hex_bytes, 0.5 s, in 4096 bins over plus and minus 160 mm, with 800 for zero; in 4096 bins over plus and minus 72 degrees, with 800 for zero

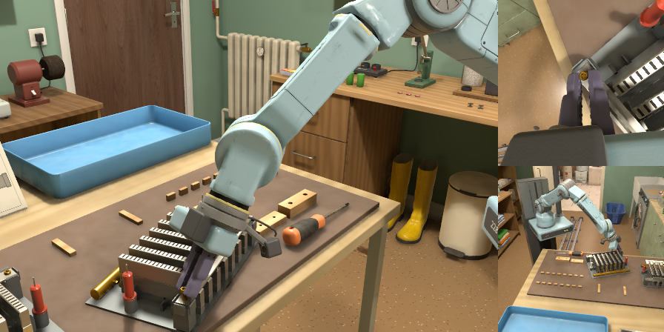R -73 399 529, -40 82 -41, -61 9 78, 7. Base. Camera 476, 0 40 92, 100 -1 0

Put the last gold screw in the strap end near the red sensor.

8107EB81B800800800FFF800800800
